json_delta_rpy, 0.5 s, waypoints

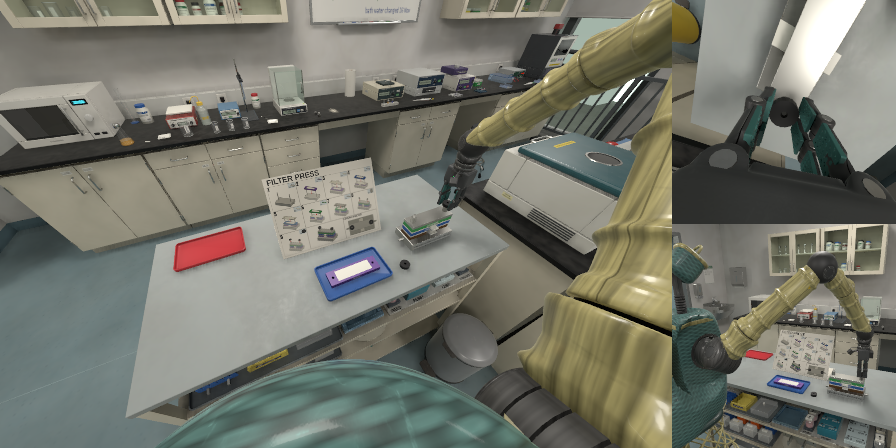R 684 -601 151, 0 -1 -100, 95 33 0, 33. Base. Head -14 44. Camera 130 -21 686, 70 -17 -70, -24 -97 0

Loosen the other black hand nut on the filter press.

{"arm": {"position": {"x": 0.0, "y": 0.7, "z": -0.7}, "rotation": {"roll": 0.6, "pitch": 0.5, "yaw": 63.5}, "grip": 0.21}, "base": {"forward": -0.1, "left": 0.0, "turn_left": 0.0}}
